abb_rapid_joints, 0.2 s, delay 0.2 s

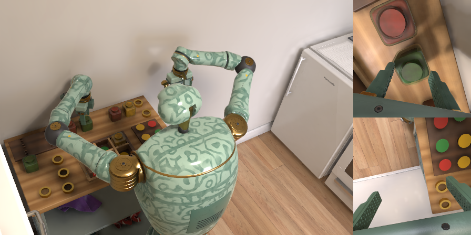R joints 127 48 -94 115 -108 118 -152, 431 -200 1065, 0 0 -100, 0 100 0, 110. L joints 100 32 -87 77 125 -112 -44, 593 195 932, 0 0 -100, 80 -59 0, 58. Torso joints 259. Base. Camera -627 591 2238, 56 -43 -71, -52 -85 10
T_ROB_R: MoveAbsJ [126.5,47.9,-94.5,115.2,-108.1,118.2,-152.1], vmax, fine, tool0;
T_ROB_R: g_MoveTo 110.0;
T_ROB_L: MoveAbsJ [99.8,31.6,-87.0,77.2,125.1,-112.1,-44.3], vmax, fine, tool0;
T_ROB_L: g_MoveTo 58.0;
Set_torso [258.5];
Set_base [0.0,0.0,0.0];

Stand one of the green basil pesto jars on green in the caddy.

T_ROB_L: MoveAbsJ [99.5,32.1,-86.7,77.6,124.7,-111.6,-44.7], vmax, fine, tool0;
T_ROB_L: g_MoveTo 18.0;
